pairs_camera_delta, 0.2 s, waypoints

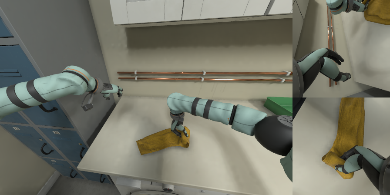R 197 195 499, 72 69 7, -56 51 65, 4, tips 12 31 105, 18 47 106, 3 49 105. L -162 -5 490, -18 39 90, -88 34 -33, 39, tips 12 -13 105, 18 -65 105, 3 -65 106. Base. Head 15 24. Camera 481, -4 -84 -54

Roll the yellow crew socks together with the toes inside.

R: position x=-3 y=+1 z=+3 rotation rx=-2.6 ry=+2.5 rz=-5.5 grip=-4 thumb thumb_x=+1 thumb_y=+6 thumb_z=-2 index index_x=+0 index_y=-4 index_z=-2 middle middle_x=+0 middle_y=-3 middle_z=-1 | L: position x=+0 y=+0 z=+0 grip=+1 thumb thumb_x=+0 thumb_y=+0 thumb_z=+0 index index_x=+0 index_y=+1 index_z=+0 middle middle_x=+0 middle_y=+0 middle_z=+0 | base forward=+0 left=+0 turn_left=+0.0 | head pan=+0.0 tilt=+0.1
